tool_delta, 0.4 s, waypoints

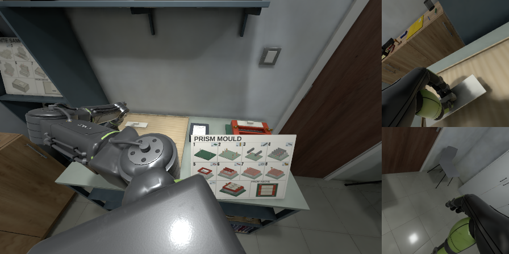R 439 221 -301, 1 100 0, 91 -1 42, 96, tips 15 -12 123, 21 106 124, 4 106 125, -13 107 122, -28 104 102. L -452 563 512, 0 100 0, 99 0 13, 7, tips 15 -36 124, 23 -58 126, 6 -58 125, -10 -40 61, -21 -40 55. Base. Head 66 43. Camera 1433, 0 68 73, 100 0 0

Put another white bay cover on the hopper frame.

R500501500t500500500 L523594484500500522493t502486495i499508498m499507497r500499497l500499498 B500500500
